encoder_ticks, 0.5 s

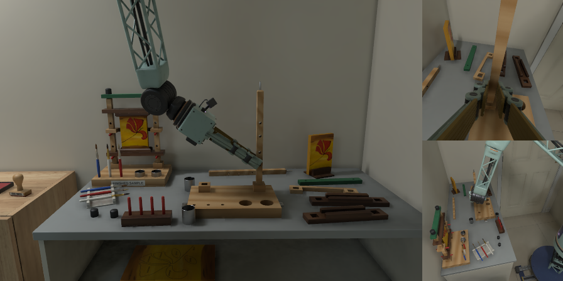R joints -23 51 110 -94 51 156, 884 72 129, 53 -62 -58, -76 -65 0, 17. Torso joints 151. Base. Camera 133 -440 402, 72 65 -23, 67 -74 -2
1790,2627,3298,982,2629,3827,17,151,0,0,2048

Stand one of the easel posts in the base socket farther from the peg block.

1791,2658,3294,959,2630,3862,8,151,0,0,2048
